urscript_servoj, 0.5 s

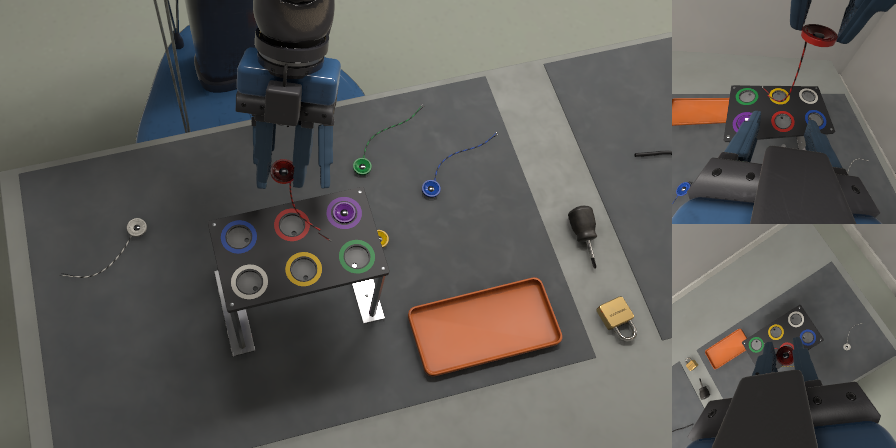R joints -20 33 96 -23 -106 36, 649 -95 347, 45 -23 -87, -45 -89 0, 27. L joints -33 10 95 -18 -48 21, 608 -71 235, 82 -26 -52, -30 -95 0, 64. Torso joints 845. Camera 1042 -199 1128, -37 16 -91, 33 94 3
servoj([-0.3515, 0.5739, 1.6671, -0.3931, -1.8453, 0.6370]) # right
rq_move(183) # right
servoj([-0.5847, 0.1687, 1.6578, -0.3204, -0.8404, 0.3610]) # left
rq_move(81) # left
set_torso([0.845])

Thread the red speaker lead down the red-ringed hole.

servoj([-0.3504, 0.5731, 1.6679, -0.3917, -1.8438, 0.6358]) # right
rq_move(255) # right
servoj([-0.5842, 0.1701, 1.6570, -0.3199, -0.8410, 0.3602]) # left
